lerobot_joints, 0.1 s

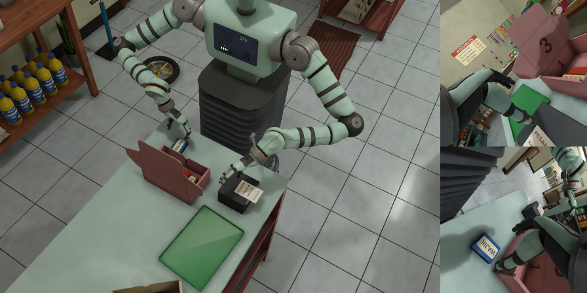R joints 44 49 -54 120 88 -73 -10, 369 -81 905, 18 -5 -98, -8 99 -7, 70, tips 12 -2 105, 17 81 105, 3 80 105. L joints 16 61 -28 124 36 -46 56, 471 221 955, 37 -21 -90, -85 31 -42, 75, tips 13 4 105, 18 -83 106, 3 -83 106. Torso joints 297. Base. Camera 1151 578 2180, -51 -30 -80, -53 85 2
{"right_j1.pos": 44.0, "right_j2.pos": 49.4, "right_j3.pos": -53.6, "right_j4.pos": 119.7, "right_j5.pos": 88.4, "right_j6.pos": -72.7, "right_j7.pos": -9.9, "right_grip.pos": 87, "right_thumb_x.pos": 12.3, "right_thumb_y.pos": -2.0, "right_thumb_z.pos": 104.7, "right_index_x.pos": 17.4, "right_index_y.pos": 80.7, "right_index_z.pos": 105.3, "right_middle_x.pos": 3.5, "right_middle_y.pos": 80.3, "right_middle_z.pos": 105.2, "left_j1.pos": 16.2, "left_j2.pos": 61.3, "left_j3.pos": -27.9, "left_j4.pos": 123.9, "left_j5.pos": 36.3, "left_j6.pos": -45.8, "left_j7.pos": 55.8, "left_grip.pos": 93, "left_thumb_x.pos": 12.7, "left_thumb_y.pos": 4.4, "left_thumb_z.pos": 104.9, "left_index_x.pos": 17.9, "left_index_y.pos": -82.8, "left_index_z.pos": 105.6, "left_middle_x.pos": 3.3, "left_middle_y.pos": -82.9, "left_middle_z.pos": 105.7, "t1.pos": 297.1, "forward.pos": 0.0, "left.pos": 0.0, "turn_left.pos": 0.0}

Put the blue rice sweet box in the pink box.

{"right_j1.pos": 42.2, "right_j2.pos": 48.7, "right_j3.pos": -54.2, "right_j4.pos": 118.1, "right_j5.pos": 87.0, "right_j6.pos": -71.2, "right_j7.pos": -13.1, "right_grip.pos": 86, "right_thumb_x.pos": 12.4, "right_thumb_y.pos": -2.0, "right_thumb_z.pos": 104.7, "right_index_x.pos": 17.4, "right_index_y.pos": 80.7, "right_index_z.pos": 105.3, "right_middle_x.pos": 3.4, "right_middle_y.pos": 80.9, "right_middle_z.pos": 105.2, "left_j1.pos": 16.2, "left_j2.pos": 61.3, "left_j3.pos": -27.9, "left_j4.pos": 123.9, "left_j5.pos": 36.3, "left_j6.pos": -45.8, "left_j7.pos": 55.8, "left_grip.pos": 92, "left_thumb_x.pos": 12.7, "left_thumb_y.pos": 4.3, "left_thumb_z.pos": 105.0, "left_index_x.pos": 17.9, "left_index_y.pos": -82.0, "left_index_z.pos": 105.6, "left_middle_x.pos": 3.4, "left_middle_y.pos": -83.1, "left_middle_z.pos": 105.7, "t1.pos": 297.1, "forward.pos": 0.0, "left.pos": 0.1, "turn_left.pos": 0.0}
